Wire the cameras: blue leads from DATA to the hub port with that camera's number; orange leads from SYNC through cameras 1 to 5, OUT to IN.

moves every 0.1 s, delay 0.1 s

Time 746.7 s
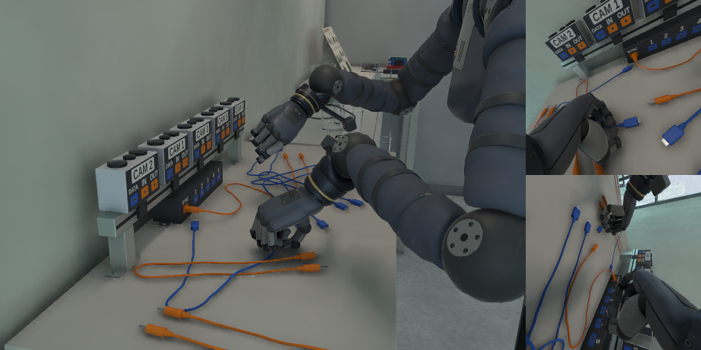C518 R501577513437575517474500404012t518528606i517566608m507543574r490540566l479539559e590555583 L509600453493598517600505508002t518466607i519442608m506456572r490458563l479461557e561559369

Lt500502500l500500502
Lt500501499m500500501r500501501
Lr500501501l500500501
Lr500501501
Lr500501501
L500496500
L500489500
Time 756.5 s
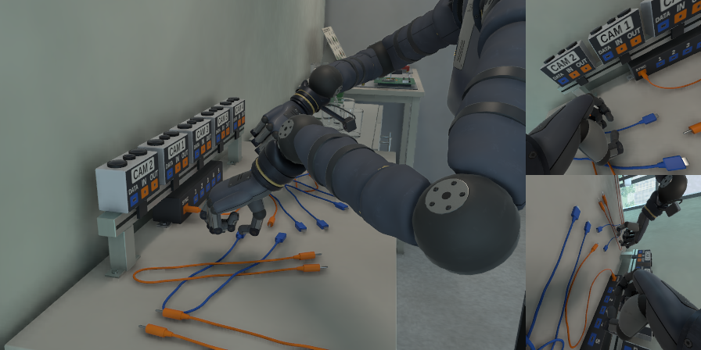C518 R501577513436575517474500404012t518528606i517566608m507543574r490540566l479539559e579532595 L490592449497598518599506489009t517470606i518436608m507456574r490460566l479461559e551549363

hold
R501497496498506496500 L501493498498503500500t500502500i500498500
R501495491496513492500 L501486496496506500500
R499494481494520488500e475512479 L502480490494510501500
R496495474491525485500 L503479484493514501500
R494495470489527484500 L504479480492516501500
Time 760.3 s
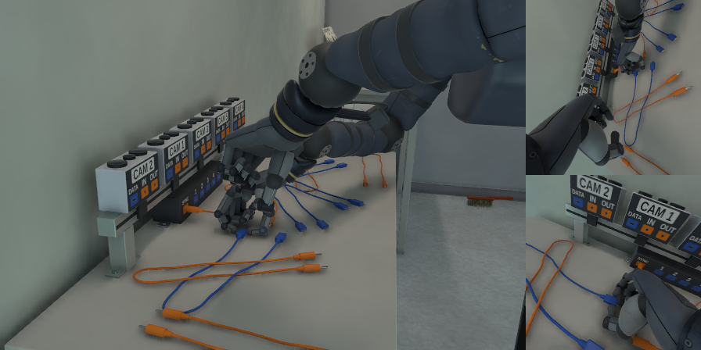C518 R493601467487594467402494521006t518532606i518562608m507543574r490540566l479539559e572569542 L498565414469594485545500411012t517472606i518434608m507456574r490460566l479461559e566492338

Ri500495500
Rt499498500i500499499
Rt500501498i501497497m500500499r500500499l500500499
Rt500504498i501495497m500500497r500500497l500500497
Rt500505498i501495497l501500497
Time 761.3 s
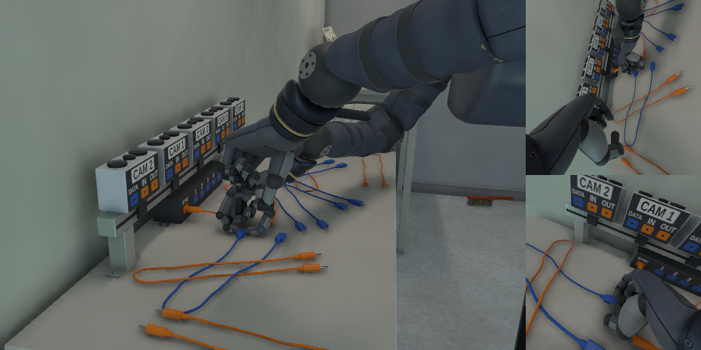C518 R493601467487594467402494521003t519533605i518559608m507544568r491540561l479540555e572569542 L498565414469594485545500411012t517472606i518434608m507456574r490460566l479461559e566492338

R500495501500499500500m500500497r500501497l500501498 L501501506499506501500
R500487501500497500500 L503502513499511503500
R501477503500493500500t499503499i501494498m500501498l500501498 L506503524499517505500
R504472505500490500500t499501499i501496498r499501499 L509504533498521506500
R505472507500488500500m500501500r499502500l500501500 L510504538498523507500
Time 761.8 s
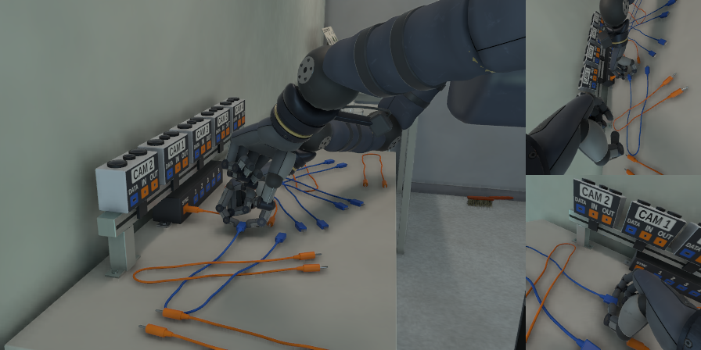C518 R494594468490594467401494514004t518533606i518559608m507544564r491541557l479541552e570566546 L499566421462592490527500404012t517472606i518434608m507456574r490460566l479461559e563500339

R506476509500486500500m500500501l500500501 L510504538499522507500
R507479510500484500500r500500501 L510504539500522507500
R509482511500483500500e494483528 L510505539501522506500
R509485512500483499500 L510505539501521506500
R509488513500482499500m500500501 L511505539501521506500e481529516
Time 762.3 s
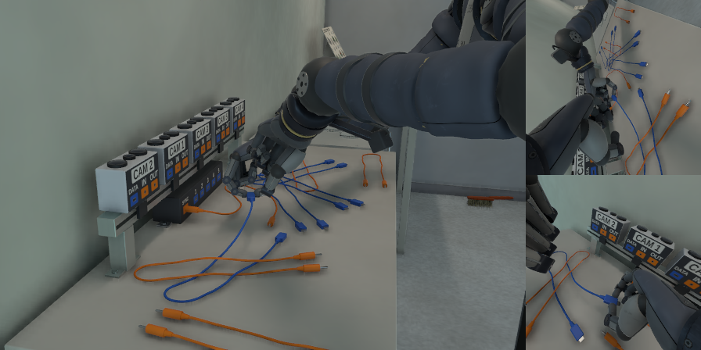C518 R498583473499594466401494487004t518533606i518559608m507544565r490542558l478541552e567559559 L504568442450586507486500401012t517472606i518434608m507456574r490460566l479461559e554519345

R509490513500481500500 L510504539502521507500
R509492513499481500500 L510505538503522506500
R510495513499481499500 L510505538503522506500
R510497513500481499500 L510504537503522506500
R509500511500482500500 L509504535504521505500
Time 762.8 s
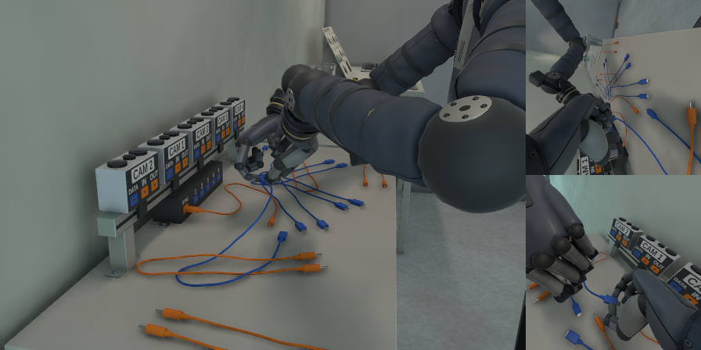C518 R503578480511594467411495454004t518533606i518559608m507544566r490542558l478541552e566550571 L509571464447579531448500414012t517472606i518434608m507456574r490460566l479461559e544532356

R507503510500483500500 L508504531504520505500
R505505507500487500500 L506503522504517504500
R503504503500491500500r500500501l501500501 L504501512503512502500
R501503501 L501500505501506501500
hold
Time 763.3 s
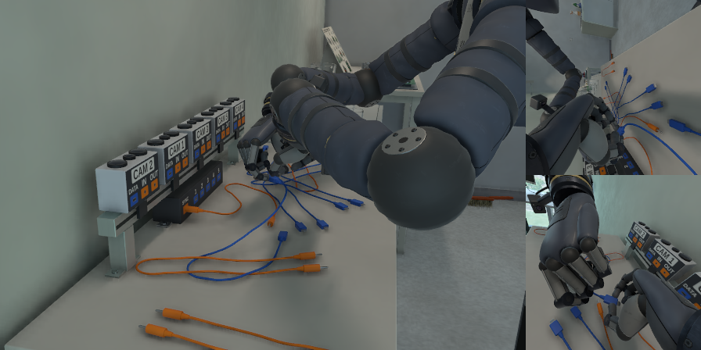C518 R506580484518594471425494434004t518533606i518559608m507544566r490542559l479541553e566548575 L512572477455573551426500433012t517472606i518434608m507456574r490460566l479461559e538538364

hold
hold
L500503501501500500500
R501500500 L499507502501500501500
L497510504
L496512505500500502500
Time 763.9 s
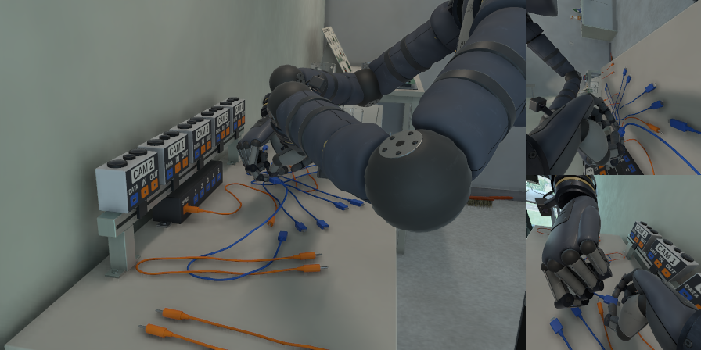C518 R506580484518594471425495434004t518533606i518559608m507544566r490542559l479541553e566548575 L512574478454573551425500434012t517472606i518434608m507456574r490460566l479461559e538539365

L496513505
L496513505501501501500t500499500
L497510504501501501500t500498499i500503499r500500499
L498507502t500498500i500502500r500499500
Li500502500r500500499
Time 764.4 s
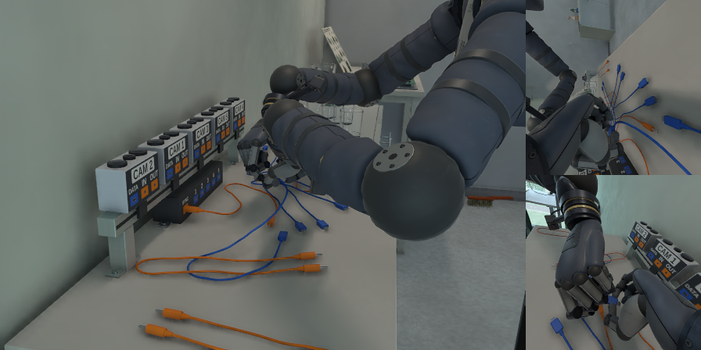C518 R506580484518594471425495434004t518533606i518559608m507544566r490542559l479541553e566548575 L510580480453571553424499434010t517471606i518436607m507456574r490460566l479461559e538542367

Lr500500501
Lt500499499i500502499r500500499
Lt500500501i500500501r500500501
Lt500497501i500503501
L500500501t500499500i500501500r500501500
Lt501496498i501504498m500500498r500500497l500500498
Lt500501499i500502499m500500501r500500499l500500501
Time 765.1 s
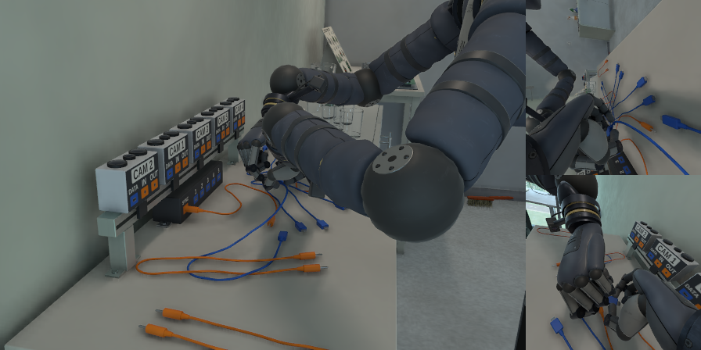C518 R506580484518594471425495434004t518533606i518559608m507544566r490542559l479541553e566548575 L510580481453571553425499434005t517468606i518439608m507456574r490460566l479461559e538542367

Lt500499499i500503499m499500500r500499499l501500500
L500499500t500499501i500500501m500500502r500500502l500500501
Lt500499500i500501500m500500501r500500501
L499499502t500500501i500499501
L498500503t500497501i500504501
Lt500496501
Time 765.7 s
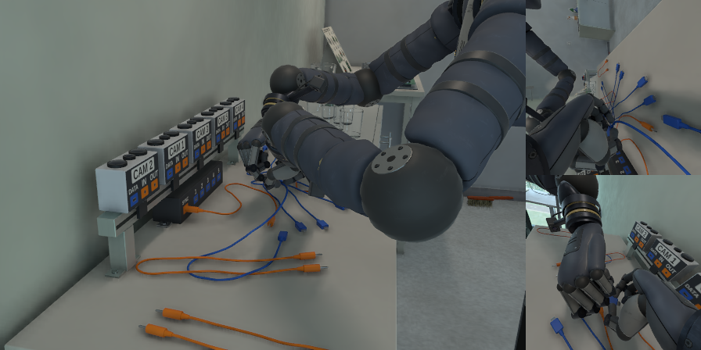C518 R506580484518594471425495434004t518533606i518559608m507544566r490542559l479541553e566548575 L509580481453571553424499434003t517466606i518440608m506457574r490460566l478461559e538543368

Lt500496500i501505500
Li501506499
Lt500501499i500502498
Lt500498498i501505497m500500498r500500498l501500498
R500500500 Lt500497498m500500497r500500497
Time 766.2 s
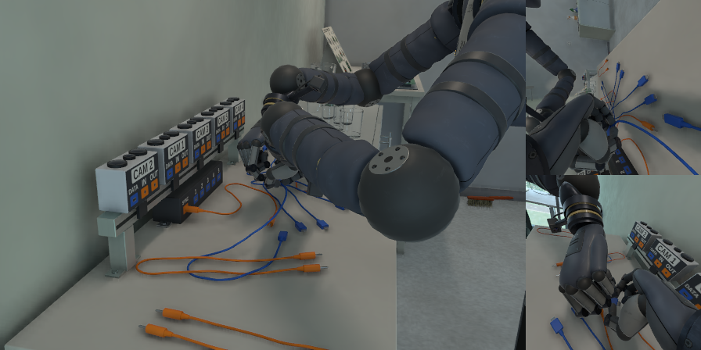C518 R506580484518594471425495434004t518533606i518559608m507544566r490542559l479541553e566548575 L509580481453571553424499434000t518464606i519445608m506457574r490460566l478461559e538543368

Lt500498499i500503499m500500497r500500497l501500497
Li500503499m500500497r500500497
Lm500500497r500499498l500499498
hold
Rt500501499i500497499
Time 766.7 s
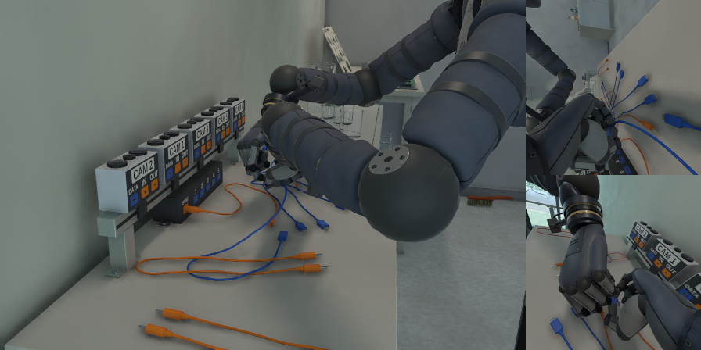C518 R506580484518594471425495434004t518533606i518559608m507544566r490542559l479541553e566548575 L509580481453571553425499434000t517464606i519446608m507456569r490459561l479460555e538543368

Rt500501500i500499500
Rt500499500i500501500
Rt500497500i500502499
Rt500496500i500503499
Rt500495500i500504500
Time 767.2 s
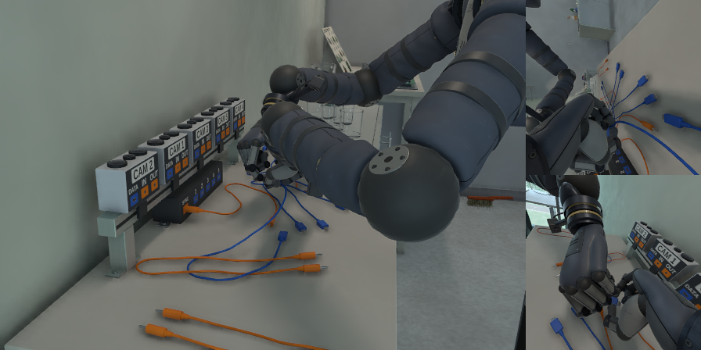C518 R506580484519594471425495434008t518530606i518562607m507544566r490542559l479541553e566548575 L509580481453571553425499434000t517464606i519446608m507457569r490459561l479460555e538543368

Rt499495500i499507500m500499504r500499503l500499502
Rm500500506r500498503
Rm500500506r500498503
Rm499500504r500499503l500500502
hold
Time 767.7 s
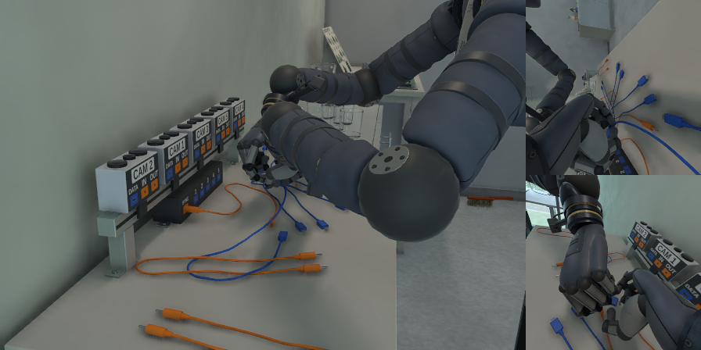C518 R506580484519594471425495434016t517525606i517569608m506544573r490539563l478540556e566548575 L509580481453571553425499434000t517464606i519446608m507457569r490459561l479460555e538543368

Rm500500502r500500502l500500502
R500499501500499500500l500500502
R500493509500497500500r500501501
R501486520501496501500r500501501
R504482535502494501500
R508483547502492501500r500500501l501499501 L500500501500499500500
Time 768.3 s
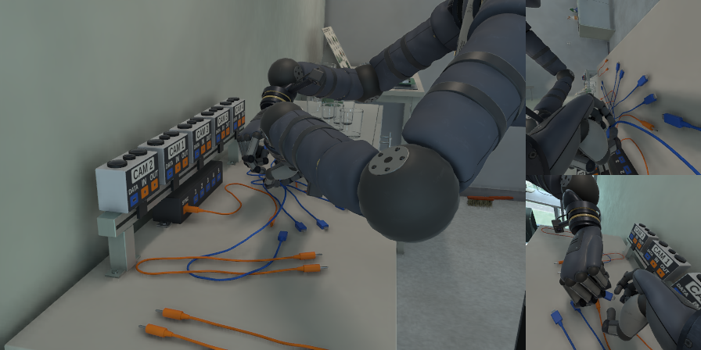C518 R507575492519595474429495430016t517525606i517569608m506544574r490540566l478540559e568544580 L509580481453571553424499434000t517464606i519446608m507457569r490459561l479460555e538543368

R510486554502491501500 L500502503499493500500
R511489556502491502500 L498505508499486499500
R512491556502492502500 L491509518499480498500
R513493555503492501500 L482512528499476497500
R512494556503492501500 L475515533499475497500
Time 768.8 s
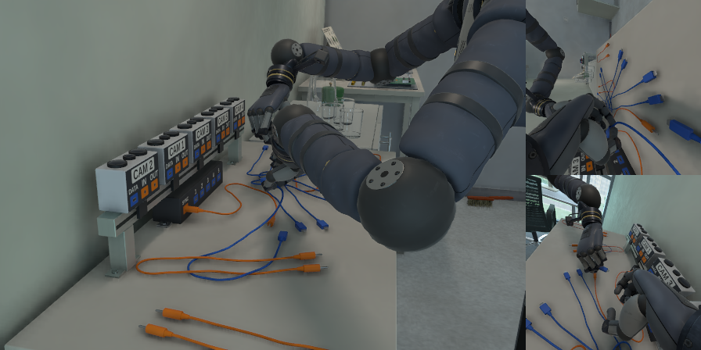C518 R513570522519596481441496419016t517525606i517569608m506544574r490540566l479539559e582535595 L505584488443573537445499417000t517464606i519446608m507457569r490459561l479460555e538551376

R512495556502491501500e525482519 L471517534500476498500
R513496556502491502500 L469519531500479498500t501496499i501504498m500500498r500499498l500500499
R513496555502491502500 L470520526500483498500t501496498l500500498
R513496555502491502500 L475516517500489499500t501495498m500500497r500499498l500499498
R513497555502491502500 L484511508499494500500i501505497r499499498l500499498
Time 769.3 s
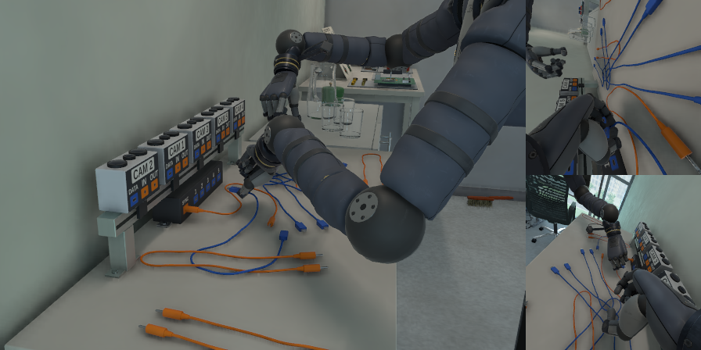C518 R519567552518598487455497411016t517525606i517569608m506544574r490540566l479539559e594526603 L489594502437576516476501403000t518464606i519446608m507456566r490458559l478459553e540563397

R513497552502492502500 L490506503500497500500m500499498r499499498
R512497548502492502500 L494503502t500497499i500503498
R509499536502492502500 L497501501m500500501r500501501l501501501
R505500524502494501500 Lm500500502r500501502
R502500511501497500500 Lm500500502l501501502
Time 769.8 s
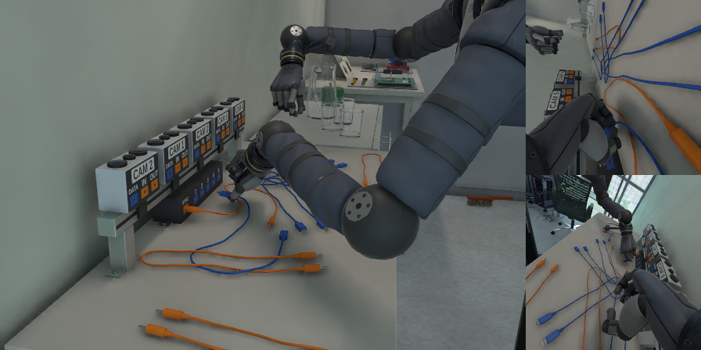C518 R525566574516598492467498405016t517525606i517569608m506544574r490540566l479539559e600523605 L486595503437576515478501402000t517463606i519446608m507456566r490458559l479460553e539564400

R501499503
hold
hold
L495500501500499498500
L489500503500499496500
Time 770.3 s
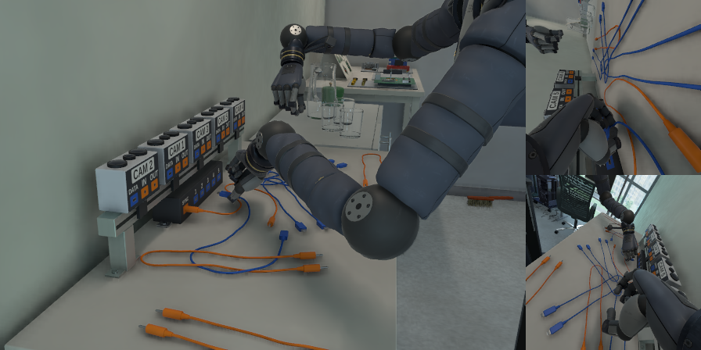C518 R525566575516598493468498405016t517525606i517569608m506544574r490540566l479539559e600522605 L486596503438577514479501402000t517463606i519446608m507456567r490458560l479460554e539564400

L486499504500499495500
L488500503500499495500m500500501r500500501
L490499502500499496500
L492499502
L495499501500500499500
